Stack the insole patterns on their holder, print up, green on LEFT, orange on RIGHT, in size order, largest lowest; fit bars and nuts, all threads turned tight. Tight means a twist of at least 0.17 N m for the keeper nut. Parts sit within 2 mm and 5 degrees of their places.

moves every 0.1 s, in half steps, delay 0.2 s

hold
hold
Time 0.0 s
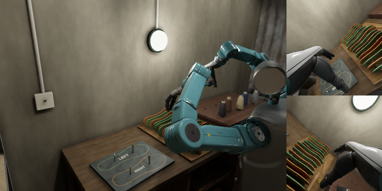C518 R591575528500600500438500578096t515488623i524605624m506606625e670547539 L542592461500600500562500422096t515512623i523394624m506394625e532581384

Li501500500
Li502500500m501500500
Li502500500m502500500
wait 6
Ri501500500
Ri502500500m501500500
Rm502500500
Rm502500500
hold
Ri501500500
hold
hold
B500499505
B498497519
B497494537
B496491551
B495490559
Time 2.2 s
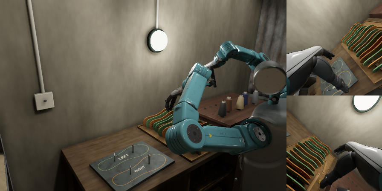C518 R589575525500600500435500576096t515488623i524605624m506606625e665547540 L542592457500600500565500424096t515512623i523394624m506394625e537581377

B495490560
B496491554
B496492543
B498495526
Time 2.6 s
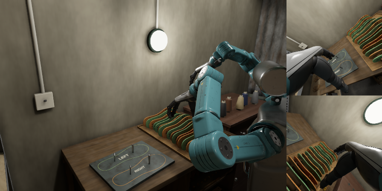C518 R578575512500600500422500563096t515488623i524605624m506606625e651547540 L544592436500600500578500437096t515512623i523394624m506394625e553581357

B499499509
hold
hold
hold
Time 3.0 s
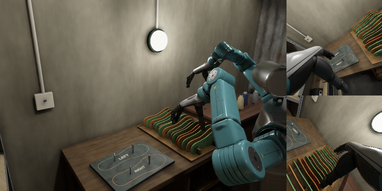C518 R575575506500600500418500558096t515488623i524605624m506606625e647547540 L546592429500600500582500442096t515512623i523394624m506394625e558581352

hold
hold
hold
R501492499e496500502 L501492499e495500503
R504476498e492494501 L504476498e488494511
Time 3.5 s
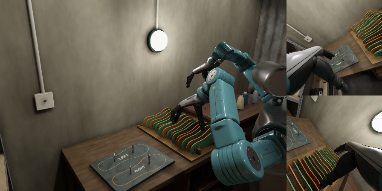C518 R575575506500600500418500558096t515488623i524605624m506606625e647547540 L546592429500600500582500442096t515512623i523394624m506394625e558581352

R504458498501500501500e491484498 L504460498501500501500e485484516
R503448497e493476493 L501450499e484478521
R501452499e495472493 L500450500e487474521
R499458501e498470493 L499456501e488474519
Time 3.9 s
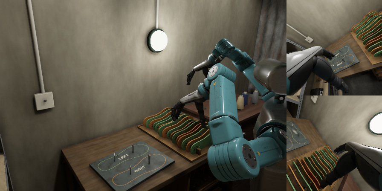C518 R575568506499600501418499558096t515488623i524605624m506606625e646544539 L547586428499600501582501442096t515512623i523394624m506394625e556578355

R496462502e498472493 L499462501e490476518
R496472502e497476497 L496472502499500499500e492484515
R496490502499500499500e496488502 Le491496513
R497500503e497498503
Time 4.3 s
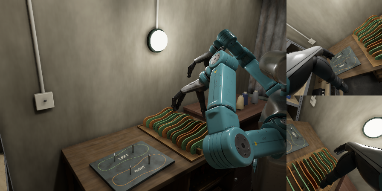C518 R575559506499600501418499558096t515488623i524605624m506606625e645538538 L546576428500600501582501442096t515512623i523394624m506394625e553573359

L499502501
hold
hold
hold
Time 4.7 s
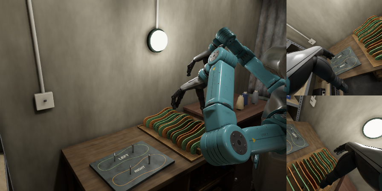C518 R575559506500600500418500558096t515488623i524605624m506606625e645538539 L546576429500600500582500442096t515512623i523394624m506394625e553574360

R499500499
R498504496494500500500
R499506489489500501500e502502504
R499508483483500501500e506500505 L500500500
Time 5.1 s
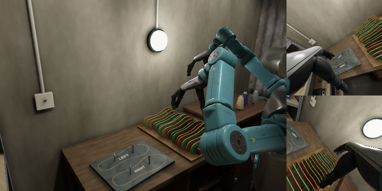C518 R575559506500600500418500558096t515488623i524605624m506606625e645538539 L546576429500600500582500442096t515512623i523394624m506394625e553574360

R497508476477500501500e506498505
R497510470470500500500e508502509
R498510463463502499500e508502509
R497508458456504498500e509504511
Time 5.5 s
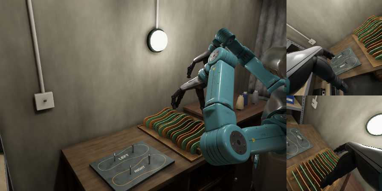C518 R574560501499599486418508557096t515488623i524605624m506606625e646538540 L546576429500600500582500442096t515512623i523394624m506394625e553573360

R498502451450506499500e512504513
R500496446443508498500e512506516
R501486445436512494500e514506518
R500476446427516492500e515506519
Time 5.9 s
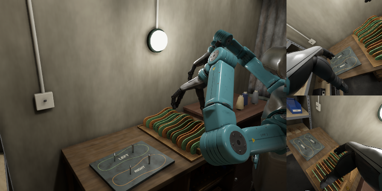C518 R574561490499589454420527554096t515488623i524605624m506606625e648539543 L546576429500600500582500442096t515512623i523394624m506394625e553574360

R497462449421520489500e520506520
R493448456417524485500e520506520
R489432467410530481500e521508521
R482420484404534476500e523510523
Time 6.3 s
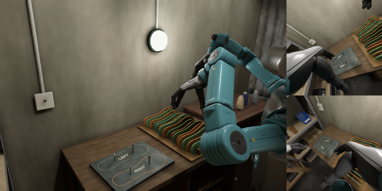C518 R573554477495552415429558540096t515488623i524605624m506606625e652540546 L546576429500600500582500442096t515512623i523394624m506394625e553574360

R473412506399538472500e523512523
R462406531395542468500e523512523
R455408557390544461500e524510521
R455414575390542459500e527506518
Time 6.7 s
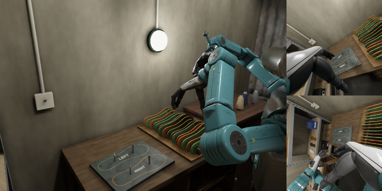C518 R567534475473487405449586503096t515488623i524605624m506606625e656542551 L546576429500600500582500442096t515512623i523394624m506394625e553574360

R464428565395536455500e523494507
R480440528403526449500e519478493
R491452498412516446500e517464481
R495466488414514443500e517458475
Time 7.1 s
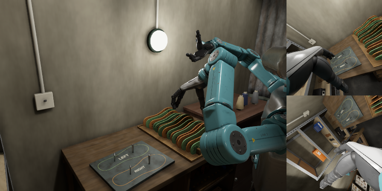C518 R558515490438441449469579446096t515488623i524605624m506606625e661541552 L546576429500600500582500442096t515512623i523394624m506394625e553574360

R491480495413518442500e517458472
R485490511413528447500
R483496525422538458500
R488504532434542469500
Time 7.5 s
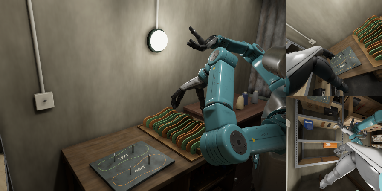C518 R555509491411454496484539409096t515488623i524605624m506606625e664532546 L546576429500600500582500442096t515512623i523394624m506394625e553574360

R496510534440544474500
R505518537440544477500
R514526536443544479500
R522532536448544481500
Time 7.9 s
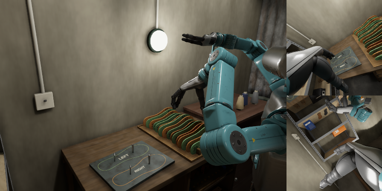C518 R553511499410484540460498409096t515488623i524605624m506606625e664530543 L546576429500600500582500442096t515512623i523394624m506394625e553574360

R532534533451546483500
R540538530454546486500
R543540527454546486500
R540542530445548486500
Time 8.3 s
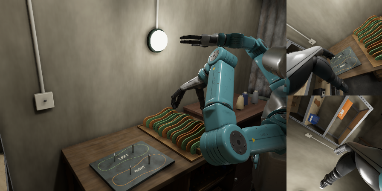C518 R559519508428516567431473433096t515488623i524605624m506606625e663527540 L546576429500600500582500442096t515512623i523394624m506394625e553574360

R532548531428550487500
R523552526417550488500
R517550517417548488500
R516544506424546489500
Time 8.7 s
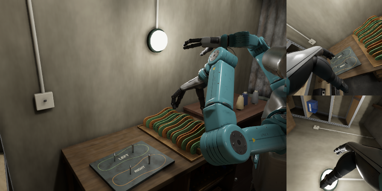C518 R568531514456555571412459477096t515488623i524605624m506606625e661526537 L546576429500600500582500442096t515512623i523394624m506394625e553574360

R518538497433544491500
R519532493441540491500e484500488
R518528492450536490500
R518522489458534490500
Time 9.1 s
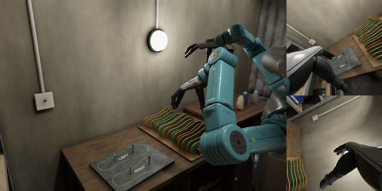C518 R573541514480589541410467528096t515488623i524605624m506606625e656527535 L546576429500600500582500442096t515512623i523394624m506394625e553574360

R516518488465530491500
R515512489473524492500
R512508492480518493500
R508506494486514495500
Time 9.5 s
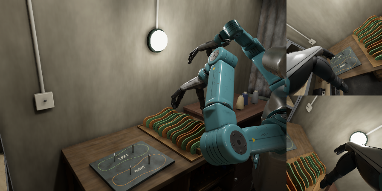C518 R577546510493598516419485556096t515488623i524605624m506606625e653527533 L546576429500600500582500442096t515512623i523394624m506394625e553574360

R504504496490510496500
R503502497
hold
hold
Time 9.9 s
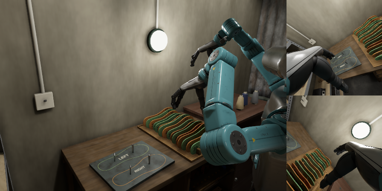C518 R579547509498600506424494565096t515488623i524605624m506606625e652528533 L546576429500600500582500442096t515512623i523394624m506394625e553574360

hold
R501518501501502501500t500502501i500494501m500497500 L487512502500502500500t500498501i500506501m500503500
R504540504503504500500t500508501i500489501m500492500 L472526507500504500500t500496501m500505500e510506480
R510572506504506501500t500512501i500486501m500488500 L448550513500506500500t500495501m500505500
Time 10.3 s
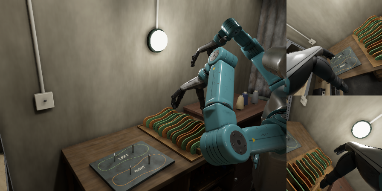C518 R579549509497600507424493565096t515488623i524604625m506606625e652528533 L545576429500600500581500442096t515512623i523396625m506394625e553574359

R515598508506508502500t500513501i500488500m500488500e505522534 L429568517501510501500t500497501m500501500
R516616509506510502500i500489500m500488500e501526533 L415580521501512501500t500491502i500505501m500504500
R516624509506510502500i500489500m500488500e493530529 L409584521501512501500t500499500i501500500m500502500
R516628509506510502500t500503498i500489500m500488500e483536522 L408588523501512501500t500496501i500503501m500503501
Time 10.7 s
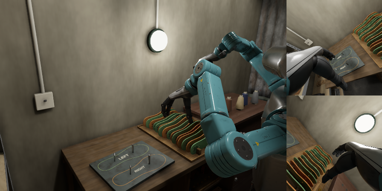C518 R582568510496599511428490569071t515503626i524587626m506591625e653532540 L531590433500600500577500436090t515505625i523402626m506399625e555579355

R516628509506512502500t500508499i500488500m500488500e477536517 L408590523500512503500t500488502i500506501m500507501
R517626507509512502500t500510500i500488500m500488500e469536510 L408592523500512503500t500501500i500499500m501500500
R519624509509510502500t500511500i500487500m500488500e463540505 L411590522502512504500t500505498
R517620507506510502500t500511500i500489500m500488500e460544502 L427582519503510503500m500496499
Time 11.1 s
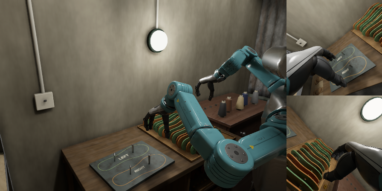C518 R585595513495598517434484574049t515510624i524572626m506575625e648540544 L512609437500600500571500430078t515498627i523406627m506405626e554585357

R515612508506510502500t500511500m500489500e457546497 L447568515501508501500
R512584505504508501500t500511500m500495500e466536494 L471542509
R507552504503504500500t500511500m500497500 L489518504
R504524501t500503499i500497499m500497499
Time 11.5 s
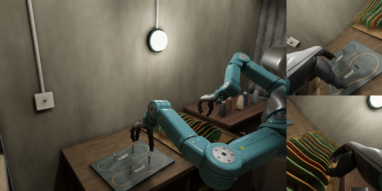C518 R588618514495598521440480577024t515523625i524561626m506562626e640549543 L500623441500600501567501426090t515505624i524401626m506401625e552590361

Rt501514496i499492497m500491497
Rt500504500i499500500m500499500
Rt500508498i499498499m500498499
R500502500t499496502i501504502m500504502
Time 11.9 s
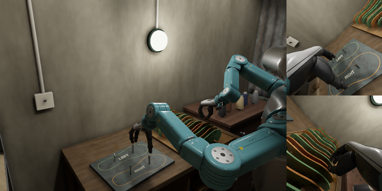C518 R589621514495597522440480577007t516535623i523556624m506557624e639551543 L500623441499600501567501426090t515506624i524401626m506401625e552590361

R500510500t499498501i501503501m500503501
R501520499500502503500
R500532497
R500540497t500503500i500497500m500497500
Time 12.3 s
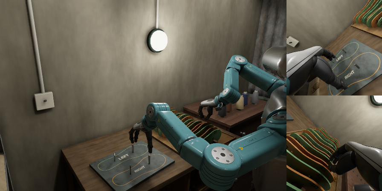C518 R589623514495597522441479578013t515533624i524560626m506561625e638552543 L500623441499600501567501426090t515506624i524401626m506401625e552590361

R500540497t500505500i500494500m500495500
R500532500t500505500m500495500
R500520500t500504500i500494500m500495500
Rt500504500i500494500m500495500
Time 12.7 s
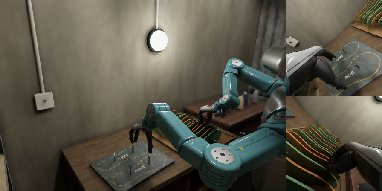C518 R589631514494597522441479578005t515537624i524556626m506557626e634557542 L500623441499600501567501426090t515506624i524401626m506401625e552590361

R500502500t500500499i500497500m500499500
Rt501506498i498496498m500498498
Rt502513495i497494496m500495496
Rt502518493i498494496m499493496
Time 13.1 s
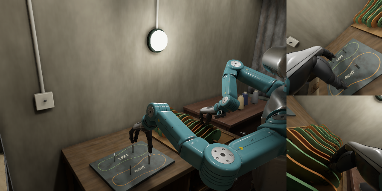C518 R589632514494597522441479578001t515537624i524552626m506554625e634558542 L500623441499600501567501426090t515506624i524401626m506401625e552590361

Rt502517494m499494497
Ri498492496m499493497
R500498500i498491497 L500500503501502501500
R500486500 L505494510506510502500
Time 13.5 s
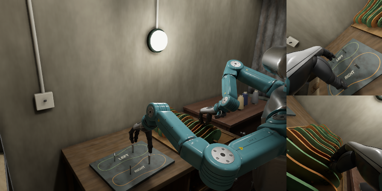C518 R589632514494597522441479578000t515540624i524553625m506554625e634558542 L500623441499600501567501426090t515506624i524401626m506401625e552590361

R500466500 L513484522513520503500
R500438500e524458503 L527468545524538506500
R500414500e533446499 L538456566536554508500
R496402499497502500500e537446501 L542450577542564510500
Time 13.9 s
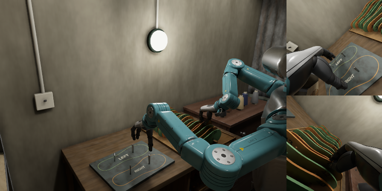C518 R589625514494597522441479578000t515539624i524553626m506553625e637553543 L503620446497599511554511417090t515506624i524401626m506401625e552591360

R488404495492508501500 L542448582546568511500
R470426489479522503500 L542448585547570510500
R451450483465536506500 L542448585547570510500
R435472477452550509500 L539448585546570511500
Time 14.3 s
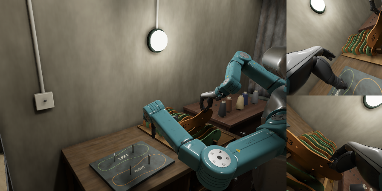C518 R586606512494599515447484584000t515539624i524553626m506553625e642545542 L512608464504591542508542410090t515506624i524401626m506401625e550596367

R428484473445558510500 L539450583543568512500
R425490471443560511500 L533458572537556509500
R425492471441560512500e466528481 L526470555529542507500
R425492471441560512500 L518488534517524505500
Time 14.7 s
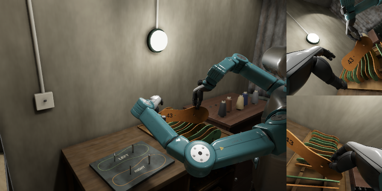C518 R571602506487597480485518597000t515539624i524553626m506553625e635550539 L521597482523575562466566433090t515506624i524401626m506401625e545602390

R426492469444558512500 L511504521506510502500
R433494470448554510500 L508518521
R443496474455548508500 L510526525
R461496484469532508500 L510526522
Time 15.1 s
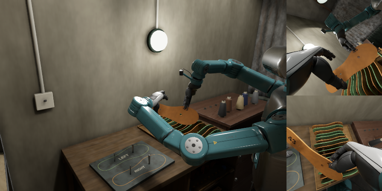C518 R555600498465581453521556580000t515539624i524553626m506553624e629557535 L524597488529570565457570443090t515506624i524401626m506401625e545602399

R478498491483516507500 L508518515
R493498496495506503500 L503508508
R499498499499502501500
L500500500
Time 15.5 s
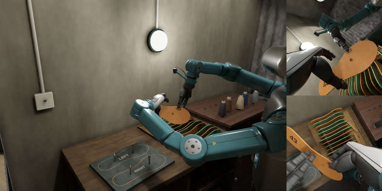C518 R548599496454572448531568567000t515539624i524553626m506552624e627560534 L526601492529570565458570443090t515506624i524401626m506401625e546604401

hold
Rm500495498 Lt500496500i500501499m500503500
L502506504498502496500i500503499m500504500
L503512508498506493500t500495501i500501500m500502500
L505518515498506493500t500486501i500506501m500507500
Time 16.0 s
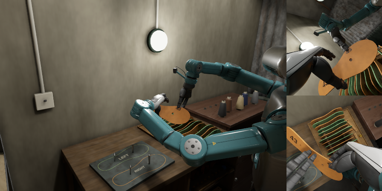C518 R548599495454572448531568567000t515539624i524553626m506552624e627560534 L526601492529570565458570443086t515504624i524403625m506402625e546604401

L507520519498506493500t499500500i500501500m500501500
L509518516
L506510511
L502506504t500503500
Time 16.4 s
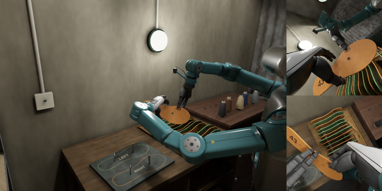C518 R548599495454572448531568567000t515539624i524553626m506553625e627560534 L528605495536569562459572444076t515497625i524406626m506406625e547605406

hold
hold
hold
Lt500499500i500504500m500503500
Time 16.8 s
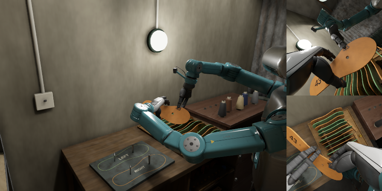C518 R548599495454572448531568567000t515539624i524553626m506553625e627560534 L528606496536570562459572444082t515502625i524405625m506405625e547605407

Lt500497500i500506500m500505500
Li500506500m500505500
Lt500497499i500506500m500505500
Lt500497499i500501500m500505500
Lt500496500m500505500
Lt500499500m500505500
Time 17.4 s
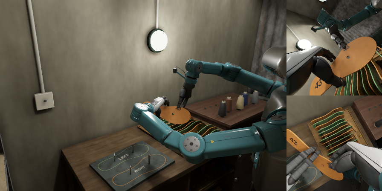C518 R548599495454572448531568567000t515539624i524553626m506553625e627560534 L528606496536570562459572444072t515498624i524412625m506411625e547605407

Lm500505500
Lm500505500
Lt501495500i500503500m500501500
Lt501488500i500506500m500502499
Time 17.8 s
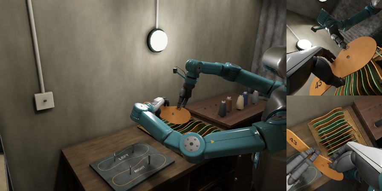C518 R548599495454572448531568567000t515539624i524553626m506553625e627560534 L528606496536570562459572444069t515497624i524410625m506417625e547605407

Lt501482500i500508500m500505499
Lt501482500i499508501m500507499
Lt501482499i499510500m500509499
hold
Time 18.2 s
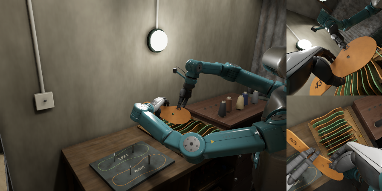C518 R549599495454572448531568567000t515539624i524553626m506553625e627560534 L528606496536570562459572444065t514494624i524411625m506416625e547605407

hold
R500498500t500508497i499495498m500498499 L501498501
R500496500t500501500i500500501m500499500 L500494500
R500496500t500499500i500501500m500501500
R500498500t500499500i500501500m500502500 L501498499
Rt500498500i500502499m500502500
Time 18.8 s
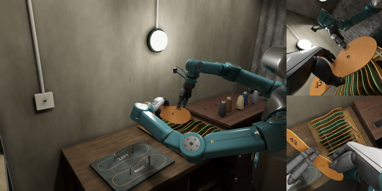C518 R549598495454572448531568567001t515538624i524554627m506553625e627559534 L528605496536570562459572444065t514495624i523413625m506417625e547605407

R501498501t500498499i500505500m500503500 L500500500
R505490510t501494499i500508498m500507500
R511480518t501494500i501514499 L499500499
R517472529503498500500t500497500i501512499 L495504490496494499500
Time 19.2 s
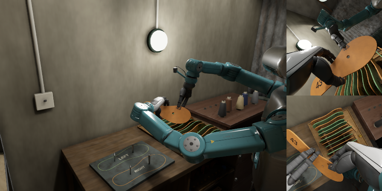C518 R549598496454572448531568567005t514535624i523554627m506556625e627559534 L528605496536569562459572444065t515495624i523413625m506417625e547605407

R519474538507492498500t500502501i500502500m500501501 L489512477489486498500
R519496548520478496500 L477524450479470497500
R516524560535464494500e513490512 L464538426469452496500
R517544571549450493500t500501500 L456546408461442495500e510486365
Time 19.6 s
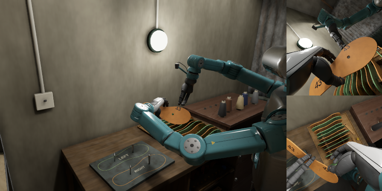C518 R552593503457574449528565571016t515531624i524564626m506561625e631557538 L526607493532573561464568437065t514495624i523413625m506417625e546607398

R520552580556442491500 L453550402457438494500e518466371
R524556585559440491500 L451548401457436494500e520456390
R524558585560440489500 L450552400456436493500
R523558582560438489500 L449552401456436493500
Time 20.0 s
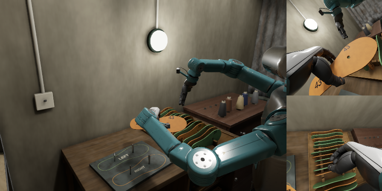C518 R557603519478592467499534594013t515533625i523561626m506561626e635556542 L516618473511588546500546411065t514495624i523413625m506417625e549601371

R523558579559440491500 L449552404457436494500
R523554571553446491500 L451556411460440494500
R519546560545454492500e530502527 L456558423464448495500
R512532540528470495500 L469544448476464497500
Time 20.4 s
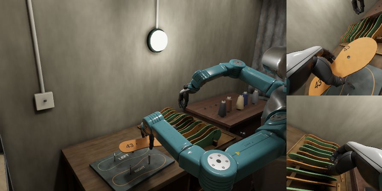C518 R563616538493600504458493590013t515533625i523561626m506561626e641558550 L504630451500598518544516412065t514495624i523413625m506417625e553595360

R507516519514486499500 L484528473486480498500
R503506508506494500500 L495514488
hold
hold
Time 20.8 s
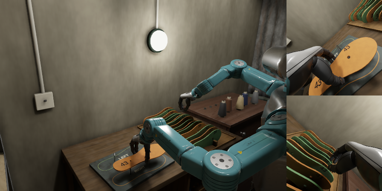C518 R566621546494598521441479578013t515533625i523561626m506561626e644559552 L499638441500600503563502423065t515495624i523413625m506417625e553595360

hold
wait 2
L500500503
hold
hold
